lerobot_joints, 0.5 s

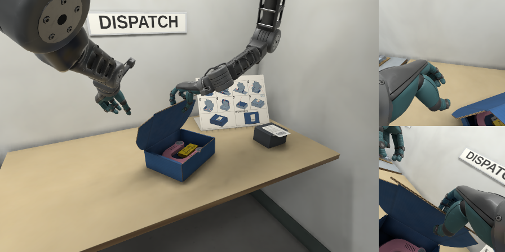R joints 10 32 -87 108 -52 -80 99, 302 -45 250, 42 0 -91, 91 1 42, 40, tips 15 19 125, 23 74 125, 6 75 126, -9 40 69. L joints 3 61 -51 116 14 -29 80, 379 177 284, -4 -49 -87, -100 -1 5, 40, tips 15 -19 124, 24 -74 125, 6 -75 125, -10 -40 67. Torso joints 686. Base. Camera -234 652 577, 51 -74 -43, -82 -57 0
{"right_j1.pos": 9.7, "right_j2.pos": 32.0, "right_j3.pos": -87.3, "right_j4.pos": 108.2, "right_j5.pos": -51.9, "right_j6.pos": -79.5, "right_j7.pos": 98.9, "right_grip.pos": 42, "right_thumb_x.pos": 15.1, "right_thumb_y.pos": 18.6, "right_thumb_z.pos": 124.6, "right_index_x.pos": 23.3, "right_index_y.pos": 73.6, "right_index_z.pos": 125.1, "right_middle_x.pos": 6.3, "right_middle_y.pos": 74.6, "right_middle_z.pos": 125.6, "right_ring_x.pos": -9.4, "right_ring_y.pos": 40.0, "right_ring_z.pos": 69.1, "left_j1.pos": 3.1, "left_j2.pos": 61.3, "left_j3.pos": -51.3, "left_j4.pos": 116.5, "left_j5.pos": 14.0, "left_j6.pos": -28.7, "left_j7.pos": 80.3, "left_grip.pos": 42, "left_thumb_x.pos": 15.1, "left_thumb_y.pos": -19.2, "left_thumb_z.pos": 123.8, "left_index_x.pos": 23.6, "left_index_y.pos": -74.1, "left_index_z.pos": 125.2, "left_middle_x.pos": 6.4, "left_middle_y.pos": -74.8, "left_middle_z.pos": 125.0, "left_ring_x.pos": -10.1, "left_ring_y.pos": -40.2, "left_ring_z.pos": 66.6, "t1.pos": 685.8, "forward.pos": 0.0, "left.pos": 0.0, "turn_left.pos": 0.0}

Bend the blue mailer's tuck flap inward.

{"right_j1.pos": 9.6, "right_j2.pos": 32.1, "right_j3.pos": -87.0, "right_j4.pos": 108.7, "right_j5.pos": -51.8, "right_j6.pos": -79.8, "right_j7.pos": 98.8, "right_grip.pos": 49, "right_thumb_x.pos": 15.9, "right_thumb_y.pos": 16.9, "right_thumb_z.pos": 124.6, "right_index_x.pos": 23.3, "right_index_y.pos": 78.6, "right_index_z.pos": 126.1, "right_middle_x.pos": 6.3, "right_middle_y.pos": 78.6, "right_middle_z.pos": 125.6, "right_ring_x.pos": -9.7, "right_ring_y.pos": 39.2, "right_ring_z.pos": 65.8, "left_j1.pos": 3.1, "left_j2.pos": 61.3, "left_j3.pos": -51.3, "left_j4.pos": 116.5, "left_j5.pos": 14.0, "left_j6.pos": -28.7, "left_j7.pos": 80.3, "left_grip.pos": 42, "left_thumb_x.pos": 15.3, "left_thumb_y.pos": -18.9, "left_thumb_z.pos": 123.9, "left_index_x.pos": 23.5, "left_index_y.pos": -74.5, "left_index_z.pos": 125.1, "left_middle_x.pos": 6.4, "left_middle_y.pos": -74.9, "left_middle_z.pos": 124.9, "left_ring_x.pos": -9.9, "left_ring_y.pos": -39.8, "left_ring_z.pos": 66.0, "t1.pos": 685.6, "forward.pos": 0.0, "left.pos": 0.1, "turn_left.pos": 0.0}
